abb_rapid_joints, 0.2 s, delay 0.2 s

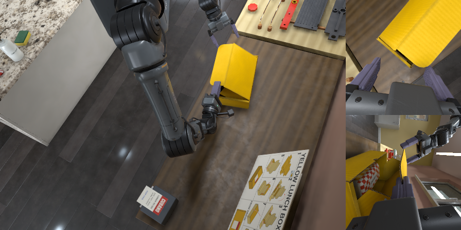R joints 15 39 -100 74 37 49 -68, 234 -60 973, 26 96 3, -28 4 96, 2. L joints 37 63 -104 120 2 -36 21, 288 177 994, 38 -36 -85, -92 -26 -29, 94. Torso joints 694. Base. Camera 230 -734 2015, -17 45 -88, 98 3 -17
T_ROB_R: MoveAbsJ [15.4,38.8,-100.1,73.6,36.9,49.1,-68.0], vmax, fine, tool0;
T_ROB_R: g_MoveTo 2.4;
T_ROB_L: MoveAbsJ [36.9,63.3,-103.7,120.5,1.6,-35.5,21.4], vmax, fine, tool0;
T_ROB_L: g_MoveTo 94.0;
Set_torso [694.0];
Set_base [0.0,0.0,0.0];

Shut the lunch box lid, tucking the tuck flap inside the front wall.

T_ROB_R: MoveAbsJ [17.2,36.2,-104.6,69.1,40.4,48.0,-83.2], vmax, fine, tool0;
T_ROB_R: g_MoveTo 0.2;
T_ROB_L: MoveAbsJ [46.3,54.7,-99.7,120.3,-31.2,-41.4,36.0], vmax, fine, tool0;
Set_base [0.1,0.1,0.0];
